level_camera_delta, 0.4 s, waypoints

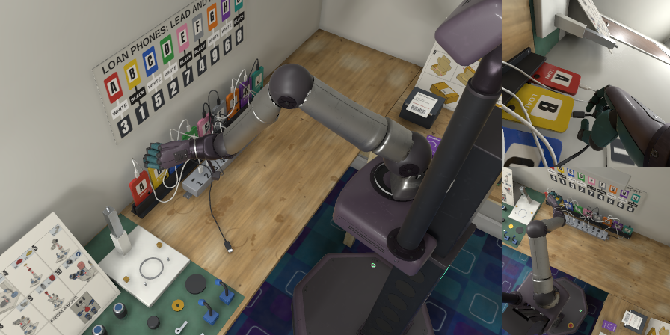R -299 990 897, -82 26 52, -57 -17 -81, 6, tips 17 32 107, 18 62 108, 6 43 74, -10 40 66, -22 39 60. Base. Camera 1168, 0 76 65, 100 0 0

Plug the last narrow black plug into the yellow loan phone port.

R499498500508500495494t500504500i501492500m500500500r500500500l501500500
